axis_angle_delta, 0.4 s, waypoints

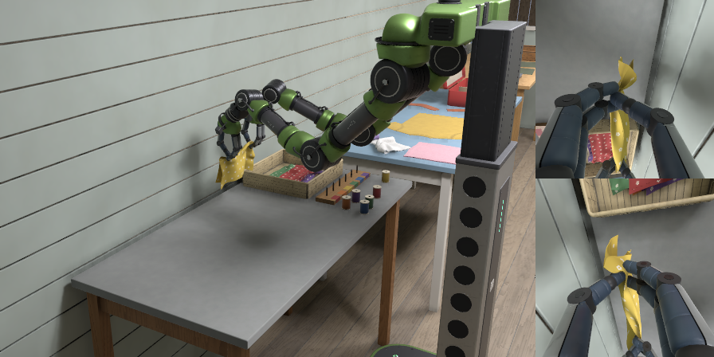R 759 -86 222, 14 0 -99, -99 0 -14, 0, tips 0 -6 146, 12 6 147, -12 5 147. L 759 80 223, 14 0 -99, 99 0 14, 0, tips 0 -10 138, 12 -16 145, -12 -9 143. Base. Camera -458 1764 897, 49 -80 -35, -85 -52 -1

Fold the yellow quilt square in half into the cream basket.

right position: 0.0 -0.1 0.0; thumb: 0.0 3.5 -2.5; index: 0.0 -2.8 -1.6; middle: 0.0 -2.7 -1.7
left position: 0.0 0.0 0.0; rotation: 0.25 -0.46 -0.86 0.1; thumb: 0.0 -1.7 -1.4; index: 0.0 2.3 -1.1; middle: 0.0 1.6 -0.8
base: 0.0 0.0 0.0
